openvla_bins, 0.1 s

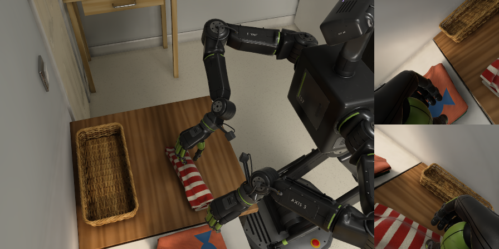R 10 122 1273, -9 75 66, -93 17 -33, 24, tips 15 27 124, 21 66 125, 4 66 125, -13 67 122, -28 69 109. L 104 284 1103, 1 65 76, 97 -19 15, 24, tips 15 -27 124, 21 -66 125, 4 -67 125, -12 -67 122, -27 -69 109. Base. Camera 1156, 0 -65 -76

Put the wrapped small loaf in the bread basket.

128 135 135 128 128 123 167 128 118 128 128 138 129 128 135 129 128 137 128 127 134 128 128 128 127 128 128 128 161 128 138 128 128 118 128 128 123 128 128 118 128 127 122 128 128 128 128
